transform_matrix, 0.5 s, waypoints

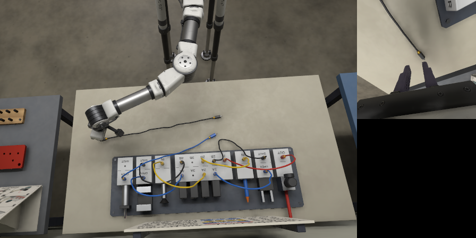R 768 -422 91, -5 -24 -97, 97 -23 1, 28. Base. Camera 1089 -66 1110, -33 -3 -94, 5 100 -4
matrix: 0.225 0.973 -0.050 0.768 0.943 -0.231 -0.241 -0.422 -0.246 0.007 -0.969 0.091; gripper: 0.028
base: 0.000 0.000 0.000

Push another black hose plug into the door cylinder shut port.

matrix: -0.124 0.988 0.095 0.781 0.810 0.157 -0.565 -0.440 -0.573 0.007 -0.819 0.051
